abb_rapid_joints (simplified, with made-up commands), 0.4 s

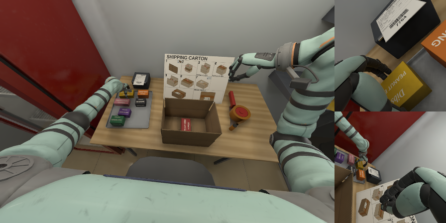R joints 38 34 11 127 123 -131 46, 396 -188 387, 15 21 -97, 55 79 26, 0, tips 10 35 104, 18 41 105, 3 42 105. L joints 39 34 -29 53 46 -54 39, 609 351 27, 0 0 -100, -99 -15 0, 71, tips 13 2 105, 18 -83 104, 4 -80 105. Torso joints 387. Base. Camera 72 7 646, 54 5 -84, 9 -100 0
T_ROB_R: MoveAbsJ [37.9,33.7,10.8,126.7,123.3,-131.2,45.8], v10, fine, tool0;
T_ROB_R: g_MoveTo 0.0;
T_ROB_R: Set_thumb [10.0,34.8,103.6];
T_ROB_R: Set_index [17.7,40.9,104.6];
T_ROB_R: Set_middle [3.3,41.7,105.3];
T_ROB_L: MoveAbsJ [39.5,33.9,-28.8,52.6,46.0,-53.8,39.4], v10, fine, tool0;
T_ROB_L: g_MoveTo 70.7;
T_ROB_L: Set_thumb [12.7,1.5,104.5];
T_ROB_L: Set_index [18.1,-83.1,104.0];
T_ROB_L: Set_middle [3.8,-80.4,105.2];
Set_torso [386.6];
Set_base [0.0,0.0,0.0];

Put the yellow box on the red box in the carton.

T_ROB_R: MoveAbsJ [37.9,33.8,10.8,126.7,123.3,-131.2,45.8], v10, fine, tool0;
T_ROB_R: Set_thumb [9.8,35.8,103.1];
T_ROB_R: Set_index [18.2,38.9,104.8];
T_ROB_R: Set_middle [3.5,40.5,104.2];
T_ROB_L: MoveAbsJ [39.4,33.9,-28.8,52.7,46.0,-53.8,39.5], v10, fine, tool0;
T_ROB_L: g_MoveTo 53.6;
T_ROB_L: Set_thumb [12.8,-6.8,104.5];
T_ROB_L: Set_index [18.0,-70.3,105.2];
T_ROB_L: Set_middle [3.3,-75.1,105.2];
Set_base [-0.1,-0.1,0.0];
